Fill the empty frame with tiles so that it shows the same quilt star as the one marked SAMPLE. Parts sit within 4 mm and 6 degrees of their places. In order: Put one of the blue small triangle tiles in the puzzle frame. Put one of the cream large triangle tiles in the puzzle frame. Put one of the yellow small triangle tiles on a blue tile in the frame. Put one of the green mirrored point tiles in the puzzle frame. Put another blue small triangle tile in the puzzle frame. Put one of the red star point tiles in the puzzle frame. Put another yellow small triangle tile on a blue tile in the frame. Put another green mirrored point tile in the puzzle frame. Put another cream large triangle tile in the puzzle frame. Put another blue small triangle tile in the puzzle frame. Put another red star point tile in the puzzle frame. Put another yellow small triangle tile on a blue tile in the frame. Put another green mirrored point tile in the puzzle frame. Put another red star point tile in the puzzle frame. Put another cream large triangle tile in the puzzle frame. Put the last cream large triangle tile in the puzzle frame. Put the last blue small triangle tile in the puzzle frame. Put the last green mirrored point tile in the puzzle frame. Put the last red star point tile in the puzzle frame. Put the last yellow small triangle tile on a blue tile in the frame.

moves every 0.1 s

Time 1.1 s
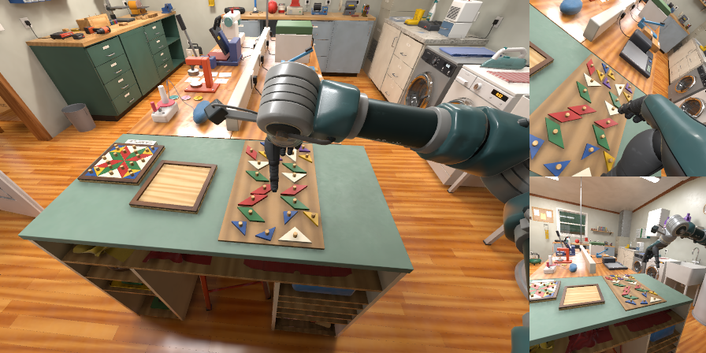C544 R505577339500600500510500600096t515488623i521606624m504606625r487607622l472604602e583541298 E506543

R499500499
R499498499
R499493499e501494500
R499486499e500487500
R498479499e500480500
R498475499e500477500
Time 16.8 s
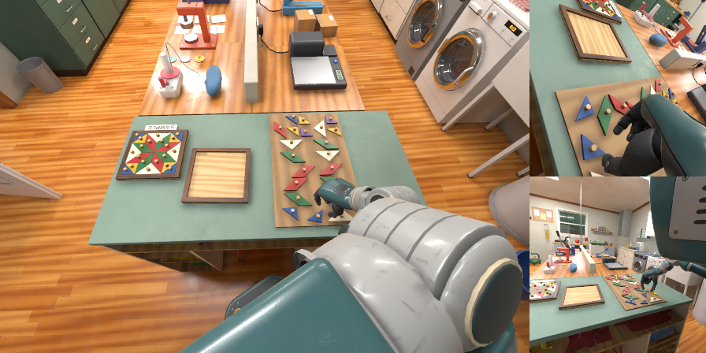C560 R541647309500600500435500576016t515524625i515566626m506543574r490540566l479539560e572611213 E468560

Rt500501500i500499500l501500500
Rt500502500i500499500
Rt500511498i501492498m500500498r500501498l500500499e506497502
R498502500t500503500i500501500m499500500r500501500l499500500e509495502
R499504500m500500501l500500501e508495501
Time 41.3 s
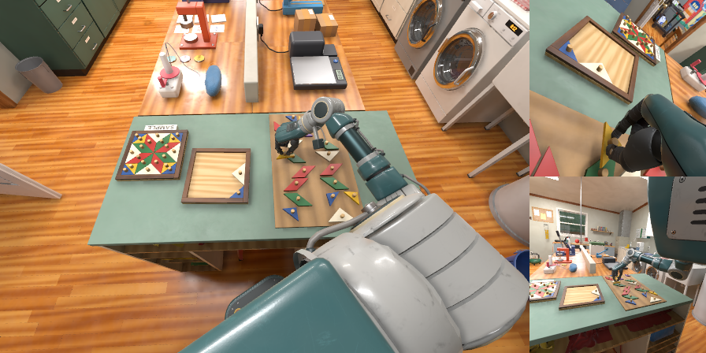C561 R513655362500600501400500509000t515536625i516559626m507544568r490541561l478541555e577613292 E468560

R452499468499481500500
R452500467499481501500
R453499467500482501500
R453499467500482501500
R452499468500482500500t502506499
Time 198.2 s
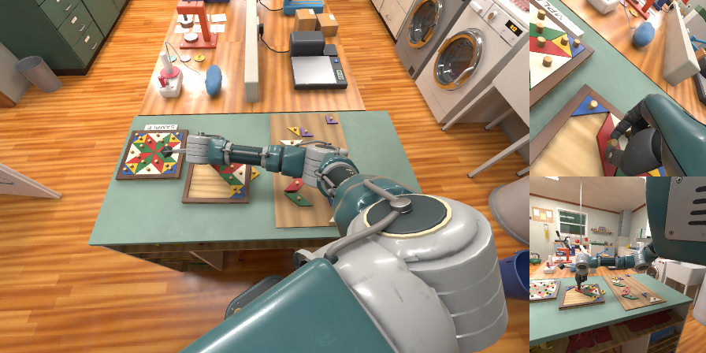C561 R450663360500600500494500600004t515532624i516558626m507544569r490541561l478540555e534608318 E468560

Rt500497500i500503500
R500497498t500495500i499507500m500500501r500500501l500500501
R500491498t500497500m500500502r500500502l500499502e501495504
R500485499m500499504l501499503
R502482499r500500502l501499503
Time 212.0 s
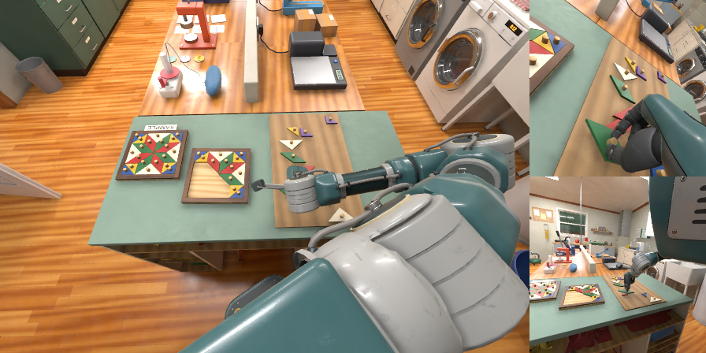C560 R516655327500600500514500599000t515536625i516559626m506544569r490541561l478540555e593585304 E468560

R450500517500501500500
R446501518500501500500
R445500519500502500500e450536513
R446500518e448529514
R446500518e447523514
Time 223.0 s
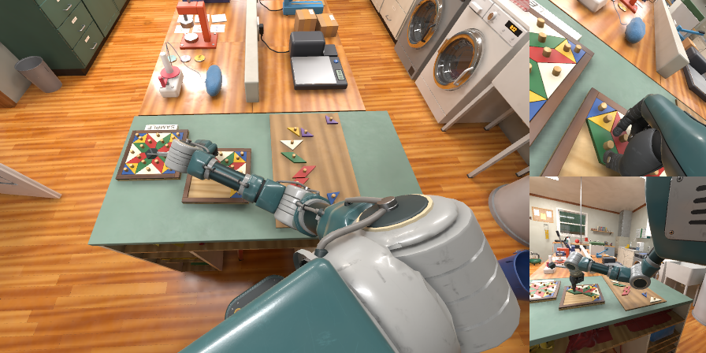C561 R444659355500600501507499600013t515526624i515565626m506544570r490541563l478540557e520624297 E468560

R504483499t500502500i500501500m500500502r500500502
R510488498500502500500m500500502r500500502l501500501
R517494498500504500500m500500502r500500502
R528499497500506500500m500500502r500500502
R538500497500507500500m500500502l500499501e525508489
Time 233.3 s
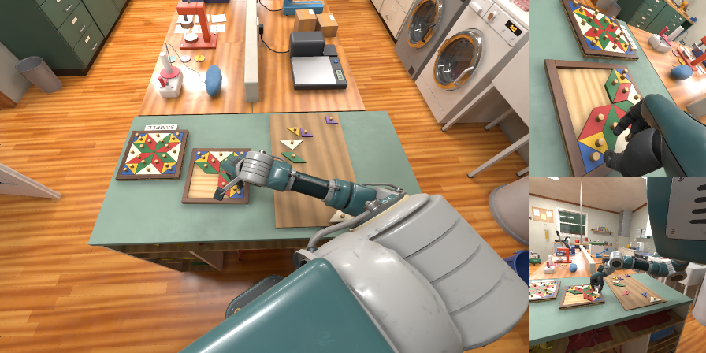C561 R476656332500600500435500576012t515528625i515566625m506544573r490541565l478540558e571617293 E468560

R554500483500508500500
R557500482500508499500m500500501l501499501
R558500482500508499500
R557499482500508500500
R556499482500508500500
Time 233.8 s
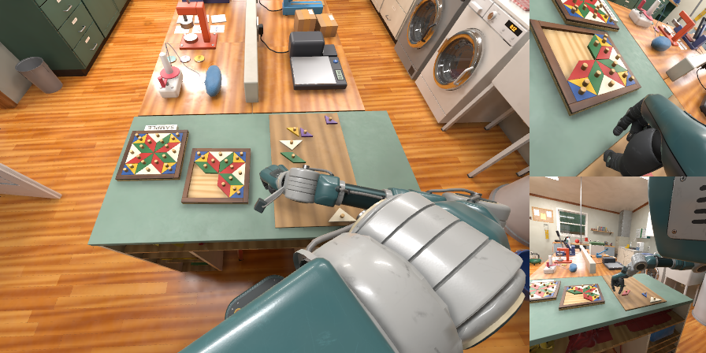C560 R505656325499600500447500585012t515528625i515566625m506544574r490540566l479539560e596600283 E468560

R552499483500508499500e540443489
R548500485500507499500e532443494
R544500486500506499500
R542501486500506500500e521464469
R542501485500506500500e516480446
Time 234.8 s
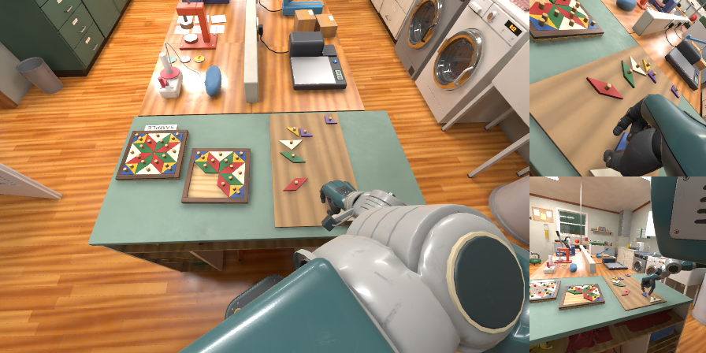C560 R548656313499600500466500594012t515528625i515566625m506544574r490540566l479539560e608581233 E468560

R537502488500505499500e467513439
R531503491500504499500e474508459
R521504495500503499500e484504478
R512505498e492502489
R505504499500501500500e497501496
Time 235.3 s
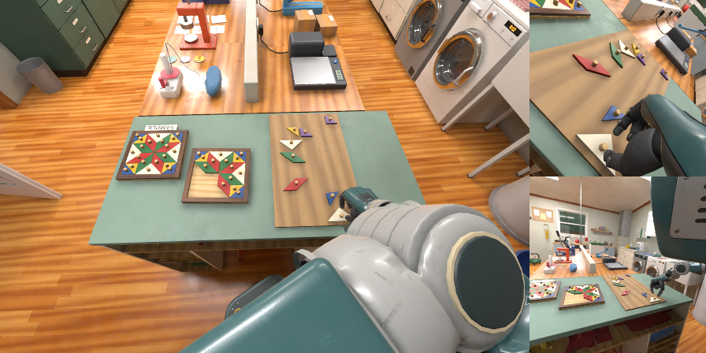C560 R560657310500600500471500596012t515528625i515566625m506544574r490540566l479539560e597585213 E468560

Re499501498
R499500499
hold
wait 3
R498500502
R497500502
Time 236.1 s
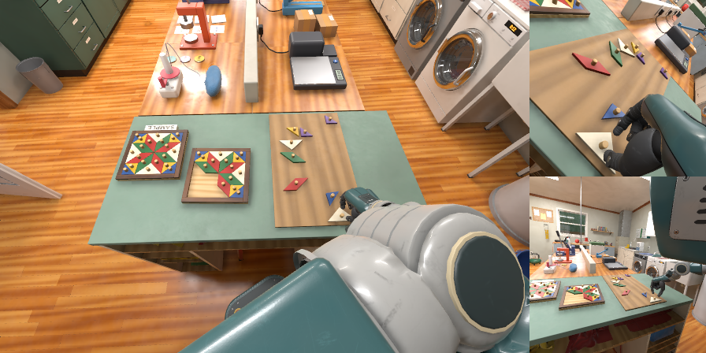C560 R560657310500600500472500596012t515528625i515566625m506544574r490540566l479539560e596585212 E468560

hold
hold
hold
R499506500
R499512500e494509499
R499515500e490514498
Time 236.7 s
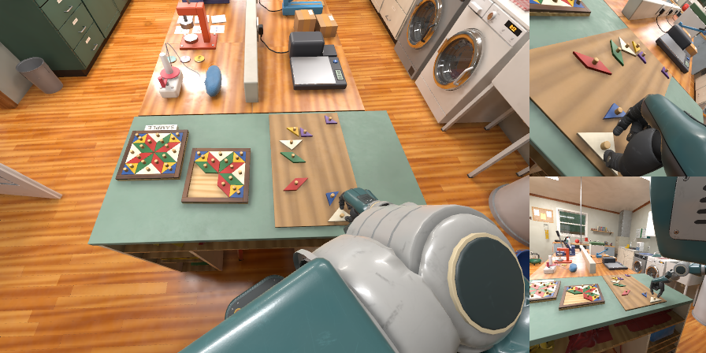C560 R560660310500600500472500596012t515528625i515566625m506544574r490540566l479539560e595587213 E468560

R498514500t500503500i500498500e489514497
R499511500t500506500i500495500e491511498
R499507501e492509498
Rt500505500i501495500e496505499
R498501500t500505500i501495500
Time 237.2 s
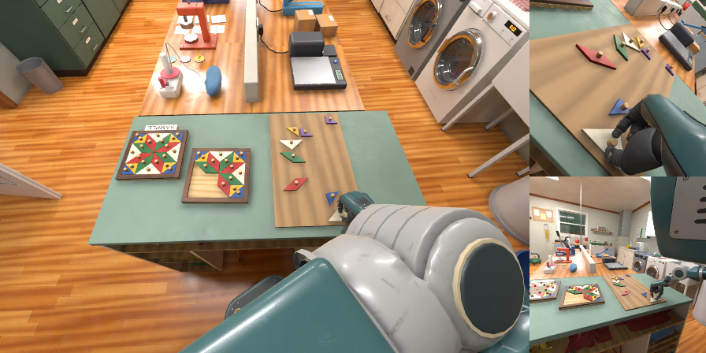C560 R560665310500600500472500596003t515534625i516561625m506544574r490540566l479539560e590593211 E468560

Rt500505500i501495500
Rt500501500i500498500
Rt500504498i500495498m500500499r500500499l500500499
R499497500m500500497r500500497l500500498
R499491500t501507498i501494498l500500497e495503496
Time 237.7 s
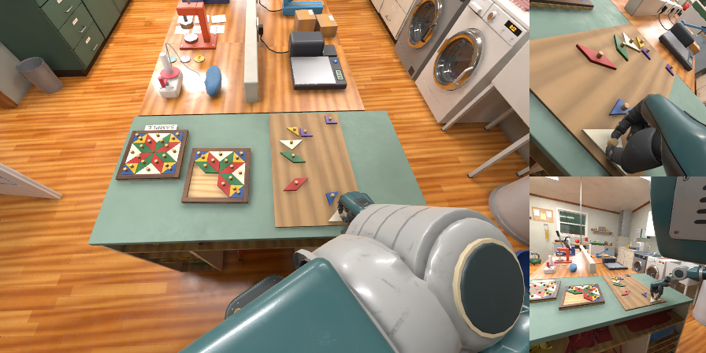C560 R560664310500600500472500596001t515535624i516558625m506544573r490540565l479539559e590593211 E468560

R498484501i501495499m500500497r500500497e492504495
R495480501m500500497r500501498l500501498
R490481502m500500497r500501498
R484485504
R474491506
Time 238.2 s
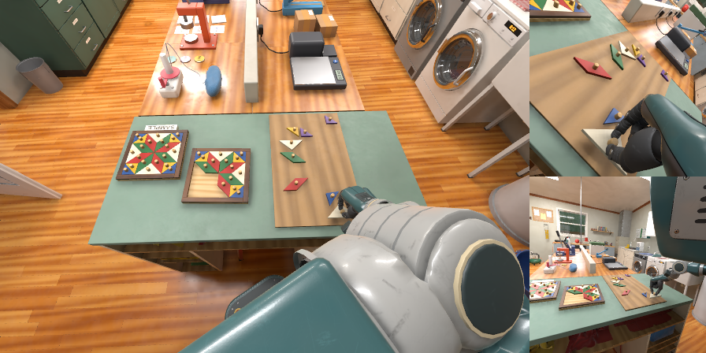C560 R557656310500600500472500596000t515536624i516559626m506544569r490541561l478540556e587595209 E468560

R464496507e489523511
R455499509500501500500e485530516
R448500511e485533522
R444501512e487533529
R443501511e484532532
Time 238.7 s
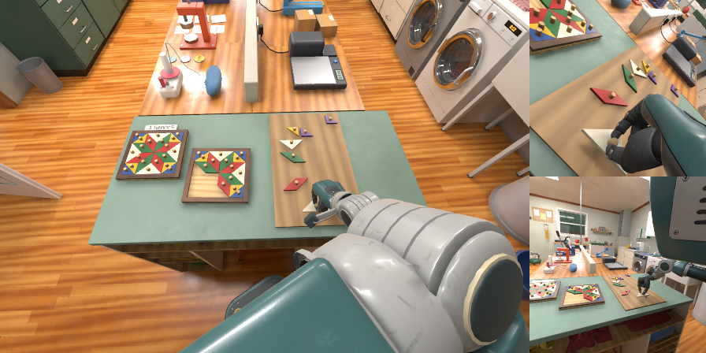C560 R535655315500600500473500596000t515536624i516559626m506544569r490541561l478540556e580609217 E468560

R443500511e484531536
R442500511500501500500e477532537
R443500511e478530541
R443500511e472528540
R444500511e473524543
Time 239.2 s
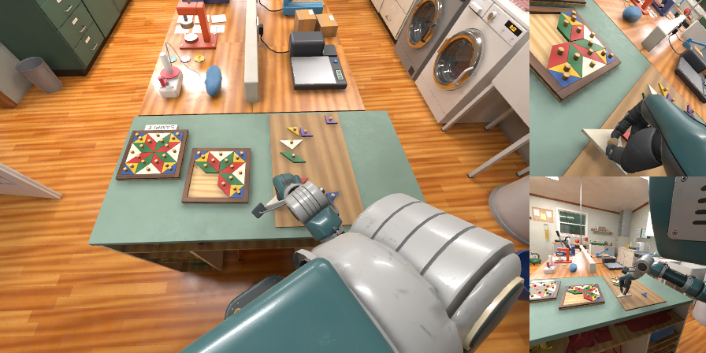C560 R508655320500600500474500596000t515536624i516559626m506544569r490541561l478540556e569624236 E468560

R443501511500500500500e467521541
R443501511e468518544
R443500510500501500500e468514546
R444500510e468510547
R444500510e467506546
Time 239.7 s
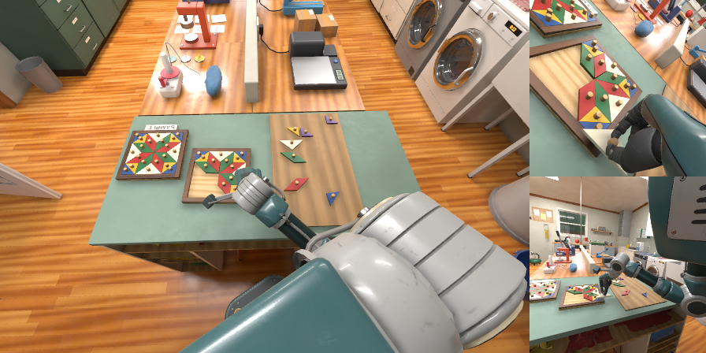C560 R480655325501600500474500597000t515536624i516559626m506544569r490541561l478540556e552633257 E468560

R447500510e467503543
R452499509e471499541
R460500506500501501500e477496537
R469501504e484495531
R479504503e490495523
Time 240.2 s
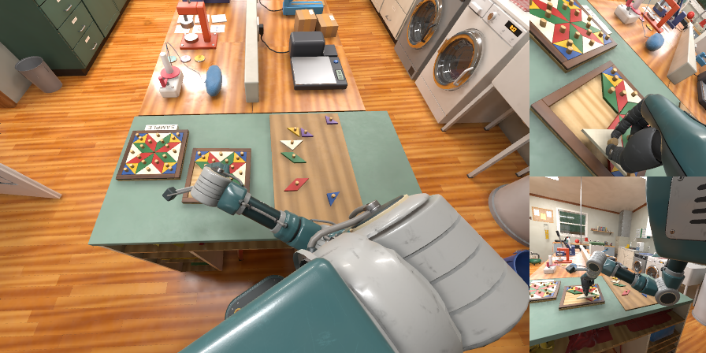C560 R458656329501600500475500597000t515536624i516559626m506544569r490541561l478540556e539633276 E468560

R487508502e496496515
R493510500e500498508
R498511499e502499502
R499507499
R500504498
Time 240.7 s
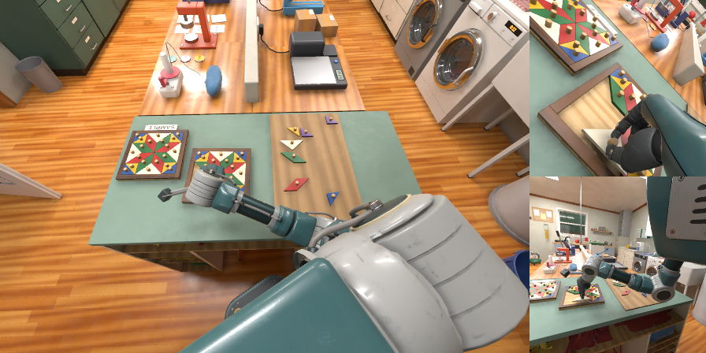C560 R454660330500600500475500597000t515536624i516559626m506544569r490541561l478540556e538632280 E468560

hold
hold
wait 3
R501499498
hold
hold
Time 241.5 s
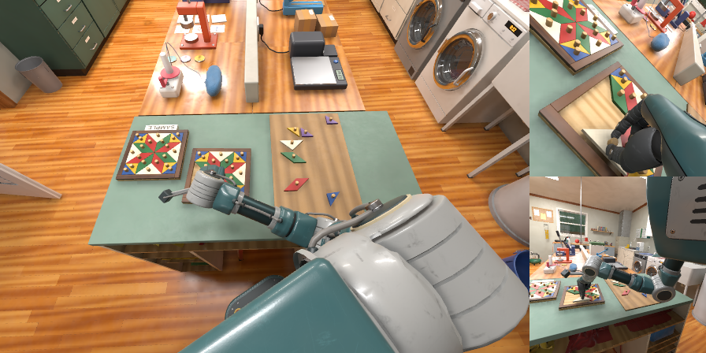C560 R454660329500600500475500597000t515536624i516559626m506544569r490541561l478540556e538632280 E468560

hold
R500500498502500500500
R499500497504500500500
R499502497
R500504498
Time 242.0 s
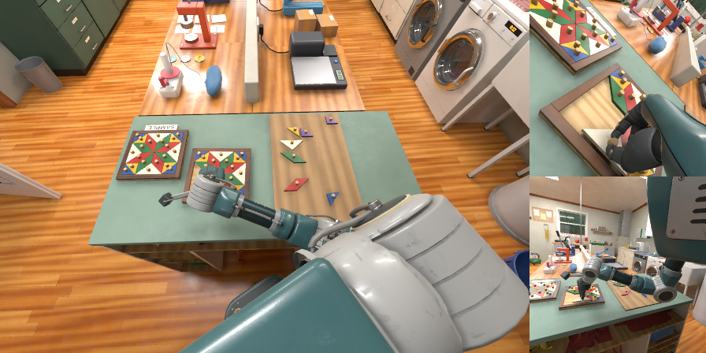C560 R454661329500600504475497597000t515536624i516559626m506544569r490541561l478540556e539632279 E468560

R501505498t501505499i501493498l501500499
R502504498
R503502498
R504501497
R504500497
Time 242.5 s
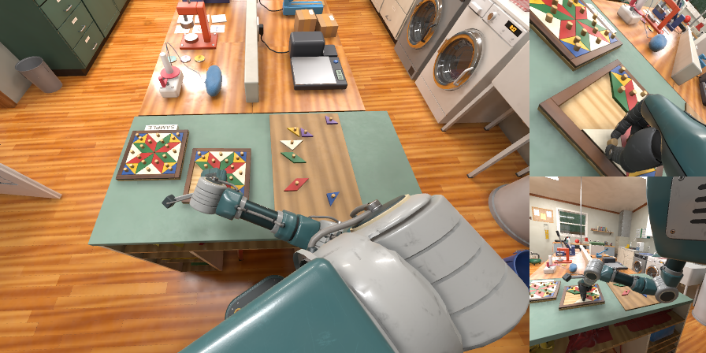C560 R455663328500600503475497597001t515535625i516558626m506544569r490541561l479540555e540632278 E468560

R502500497
R501500498
hold
hold
R500501499t500504499i500496499
Rt500501500i500499500
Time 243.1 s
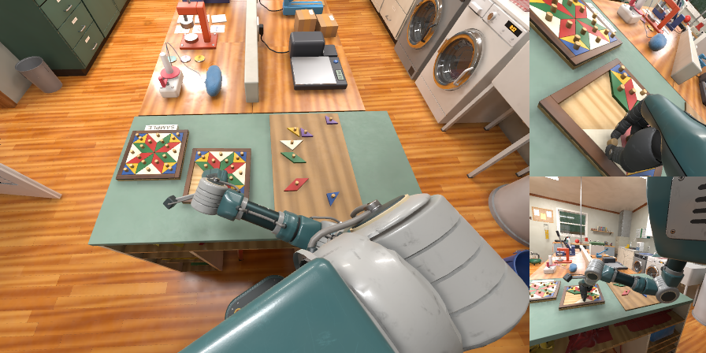C560 R456663328500600503475497597001t515535625i516558626m506544569r490541561l479540555e541632278 E468560

Rt500499500i500501500
Rt500499500i500501500
Rt500498500i500502500
R500498499t500497500i500502500
R500491499t500494500i499505500m500500501r500500501l500500501
R500485499i499505499m500500502r500500502l500500502
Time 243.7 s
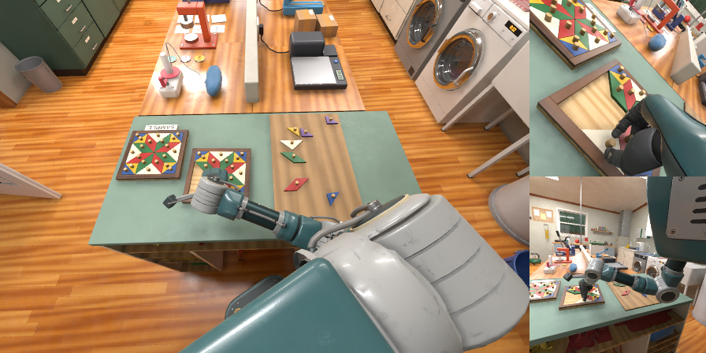C560 R456661328500600504475497597008t515530625i516563626m506544569r490541562l479540555e541632278 E468560

R501482500m500500502
R503485502500501500500m500500502r500500502l500500502
R509490506500503500500t500500499m500500502r500500502l500500502
R515496511500505500500m500500502
R524499518500507500500m500500502r500500502e515497506
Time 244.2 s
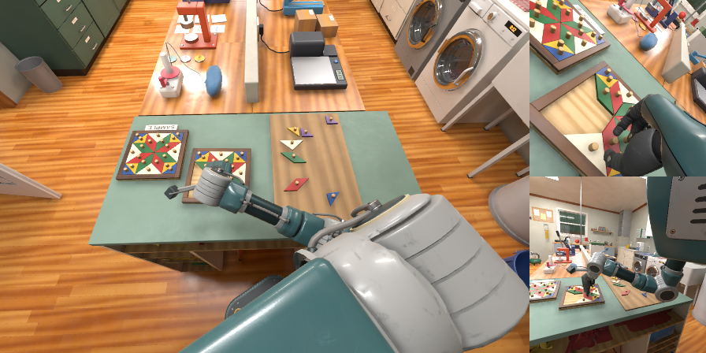C560 R461656332500600503480497598011t515528624i515565625m506544572r490541565l479540558e542632279 E468560

R531500524500509500500m500500502l500499501
R538499530499510500500
R542499533499512500500
R544499535500512500500
R544500535500513500500e521492508
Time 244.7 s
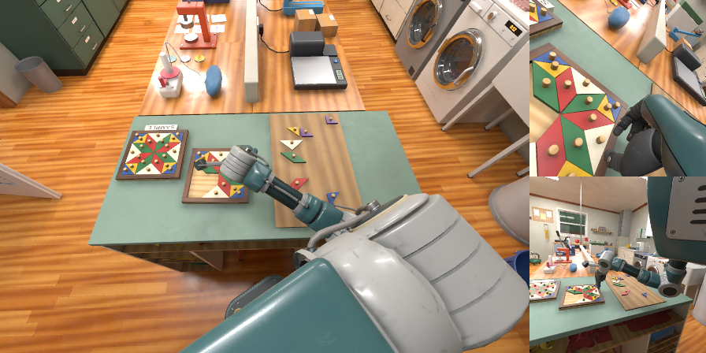C560 R480656348500600502499498600011t515528624i515566625m506544574r490541566l478539559e551629282 E468560

R545499535500513500500
R545499535500513500500
R545499535500512500500
R545499535500512500500
R545499535500513500500
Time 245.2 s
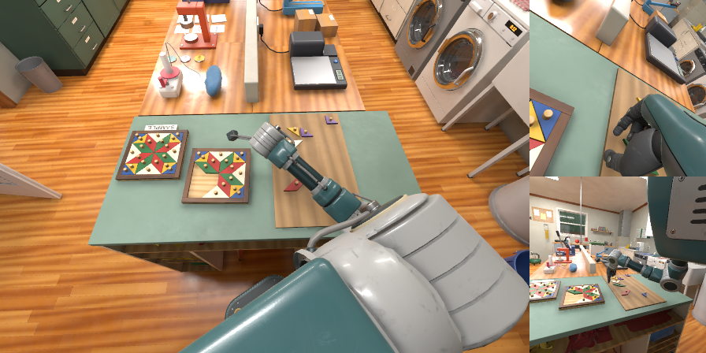C561 R502656367499600501520499598011t515528624i515566625m506544574r490541566l478539559e559625286 E468560

R544499535500513500500e510491514
R540499532500511499500e509490514
R535499527500510499500e506491513
R528500521500508500500
R521501516500506500500
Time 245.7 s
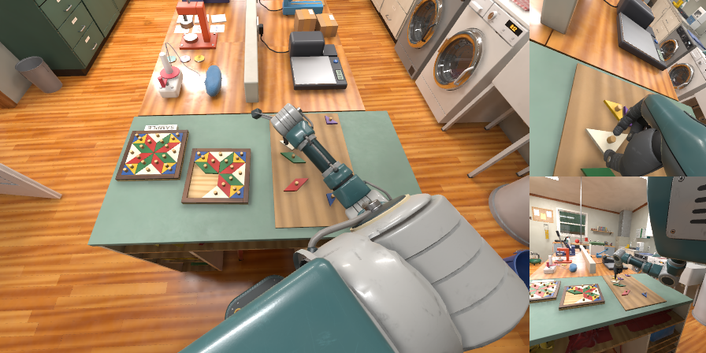C561 R520656381499600500537500593011t515528624i515566625m506544574r490541566l478539559e562621292 E468560

R514502510500504499500
R508502505
hold
hold
hold
R499505499
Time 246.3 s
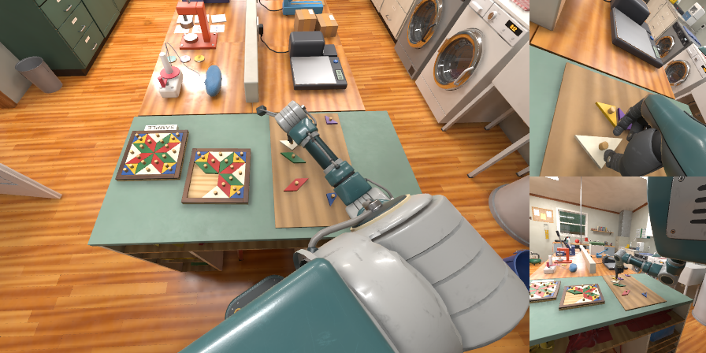C561 R523657384500600500540500592011t515528624i515566625m506544574r490541566l478539559e562621293 E468560

R499511499
R499514499
R500513498t500502500i500499500
R500510498t500504500i500496500
R500507498
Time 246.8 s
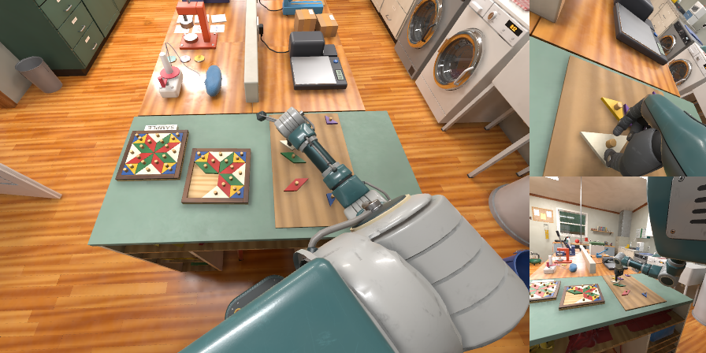C561 R523663384500600500540500592009t515530624i515565625m506544574r490541566l478539559e561622292 E468560

Rt500504500i500496500
Rt500503500i501496500
Rt500503500i501496500
Rt500503500i501496500
Rt500504500i500496500
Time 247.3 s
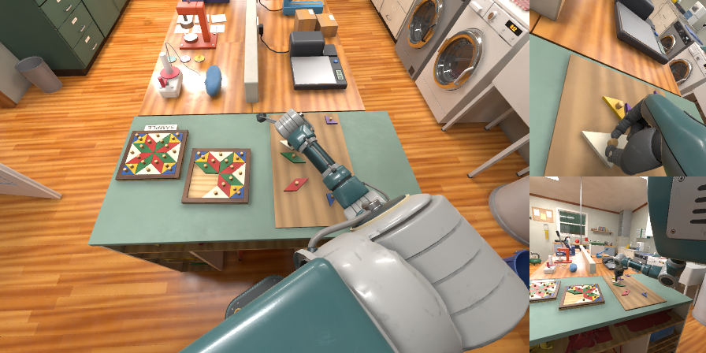C561 R523664384500600500540500592002t515534624i516559626m506544574r490541566l478539559e561622291 E468560

R500496499t500501499i500498499
R500490499t500503499i500497499m500500498r500500498l501500498
R499484499t500505499i500495499m500500497r500500497
R497480498500499500500l501500497
R493480496500497500500i501495499m500500497r500500497
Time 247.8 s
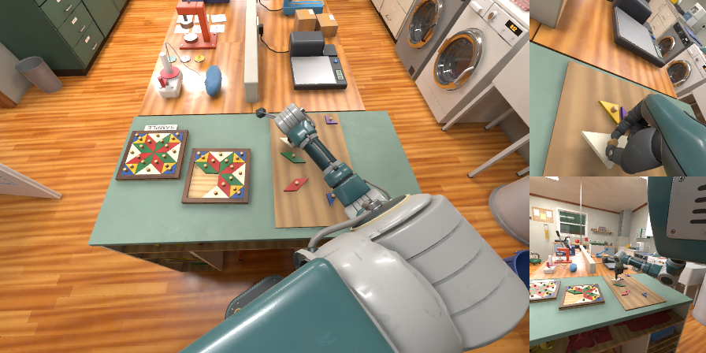C561 R522658384500600500539500592001t515535625i516558626m506544571r490541563l479539557e562621292 E468560

R488484494500494500500m500500497l500501498
R481490491500491500500
R475496489500488500500
R468498486500484501500
R462500483500481501500e501500501
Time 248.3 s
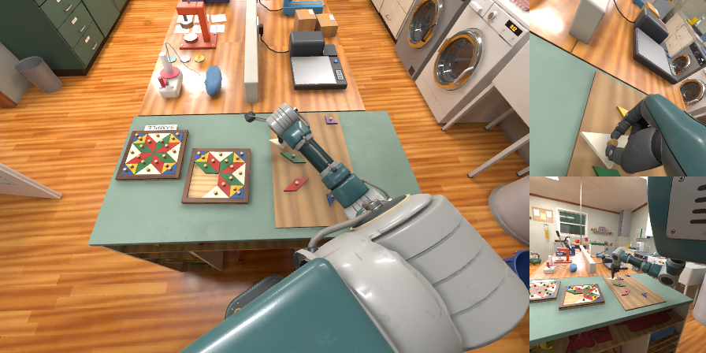C561 R511655379500600500519500598001t515535625i516558626m507544569r491541561l479540555e562621292 E468560

R459499482500480500500
R458499482500479500500
R458499482500479501500
R458500481500479501500
R459499482500479500500
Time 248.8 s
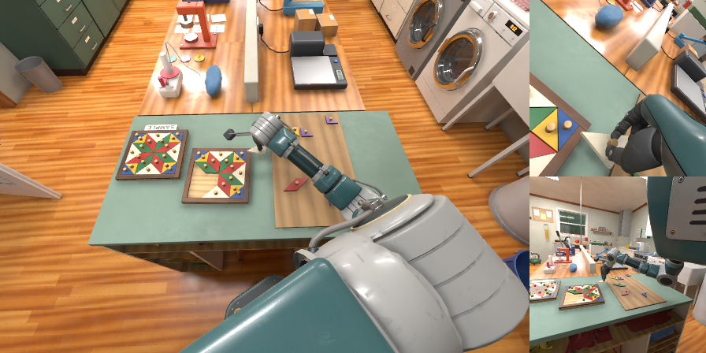C561 R490654370500600500484500599001t515535625i516558626m507544569r491541561l479540555e560622294 E468560

R458499482500479500500
R458500482499479501500
R458500482499479501500
R459500482500479501500
R459499482500479501500
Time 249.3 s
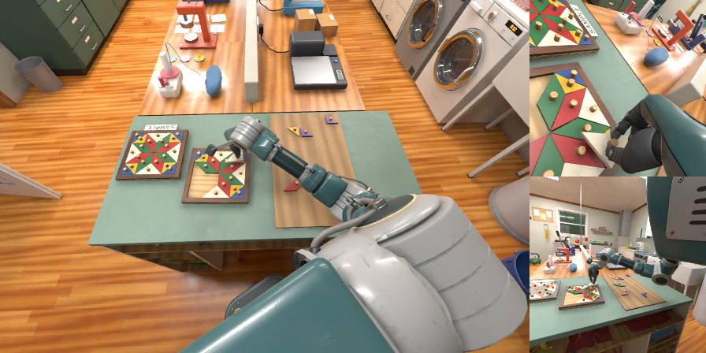C561 R470655361500600500449500586001t515535625i516558626m507544569r491541561l479540555e553622297 E468560

R458499481500480500500
R458499482500480500500
R458500482500479501500
R459500482500479501500
R461499483500480500500
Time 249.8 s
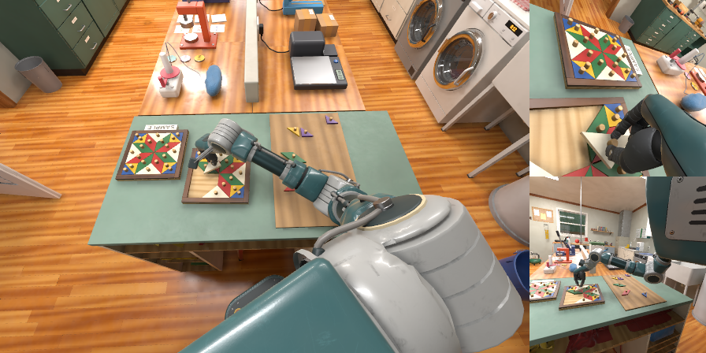C561 R449655353500600500422500563001t515535625i516558626m507544569r491541561l479540555e544621302 E468560

R464499484500482500500
R470500487500485501500
R477501489500489501500
R484503492500492501500
R490508494500495500500
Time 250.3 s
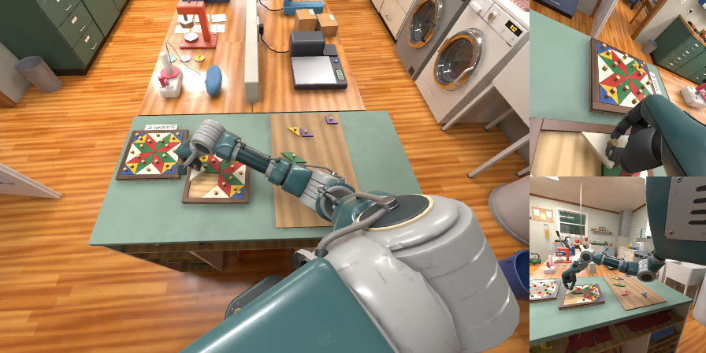C561 R437656347500600500411500545001t515535625i516558626m507544569r491541561l479540555e535619305 E468560

R495510496500497500500
R498510498
R500507499
R500504499
hold
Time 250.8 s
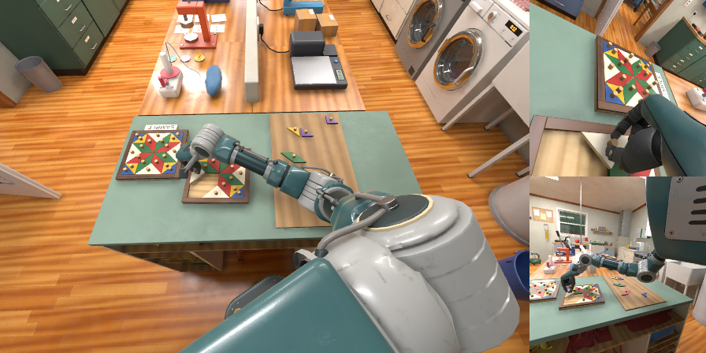C561 R436659347500600500410500543001t515535625i516558626m507544569r491541561l479540555e534620305 E468560

hold
hold
R500500498501501501500
R500501497502501501500
R500503497
R499504498
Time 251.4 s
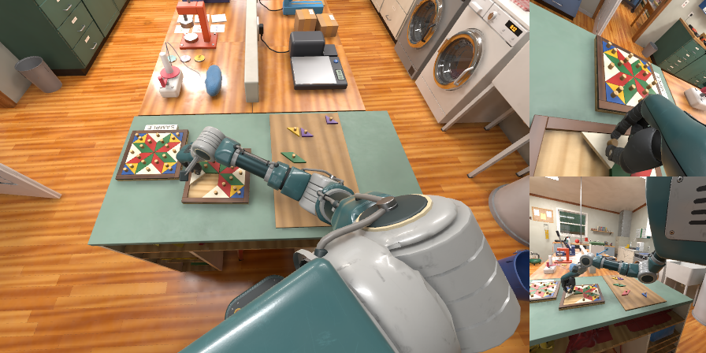C561 R436660347499600502410498544001t515535625i516558626m507544569r491541561l479540555e535621304 E468560

R499505499
R499504500
R498502502
R497501503
R498500503
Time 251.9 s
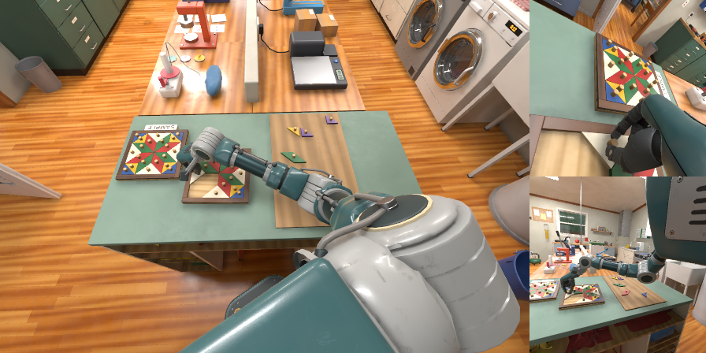C561 R435662348499600502410498544001t515535625i516558626m507544569r491541561l479540555e534620304 E468560

R499500501
hold
hold
hold
R499501499500501500500t501502499i500498499
Rt501500500i500499500
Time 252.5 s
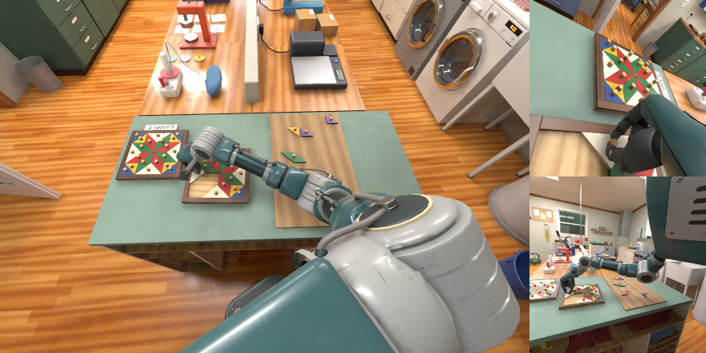C561 R435662348499600502410498544001t515535625i516558626m507544569r491541561l479540555e533620304 E468560

Rt500499500i500501500
Rt500499500i500502500
R499499498t500498500i500503500
R499498498t500498500i500504500
R499491498t500494500i499507500m500500502r500500502l500500502
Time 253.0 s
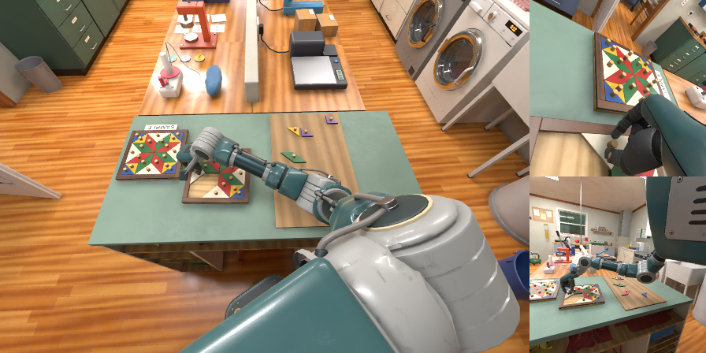C561 R435662348499600501411498545005t515532625i516561626m507544569r491541561l479540555e533620304 E468560

R500485499t500496500i499505500m500499503
R502482499m500499504
R506485498m500500502r500500502l500500502
R512490496500501500500m500500502
R520496495m500501502r499500502
